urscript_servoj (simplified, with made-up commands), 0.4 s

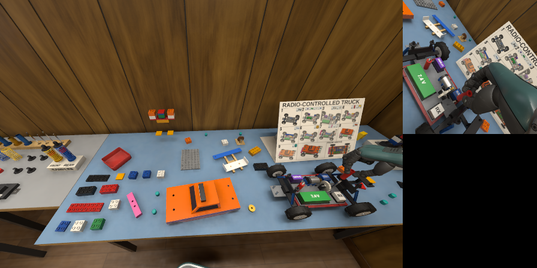R joints 102 88 -100 87 120 -64 -51, 487 -438 987, 4 4 -100, 71 70 6, 5, tips 15 35 124, 24 54 125, 6 58 125, -10 42 56, -22 42 51. Torso joints 664. Base. Camera 133 11 1392, 72 16 -67, 21 -98 0
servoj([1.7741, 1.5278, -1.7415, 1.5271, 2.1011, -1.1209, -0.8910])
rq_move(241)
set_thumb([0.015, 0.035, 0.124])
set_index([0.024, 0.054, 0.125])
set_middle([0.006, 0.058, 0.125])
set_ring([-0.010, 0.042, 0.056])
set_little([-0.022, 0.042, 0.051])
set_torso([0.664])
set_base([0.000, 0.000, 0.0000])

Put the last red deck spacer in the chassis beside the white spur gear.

servoj([1.7639, 1.5267, -1.7467, 1.5136, 2.1077, -1.1220, -0.9064])
rq_move(255)
set_thumb([0.017, 0.045, 0.121])
set_index([0.023, 0.047, 0.122])
set_middle([0.006, 0.053, 0.123])
set_little([-0.021, 0.042, 0.051])
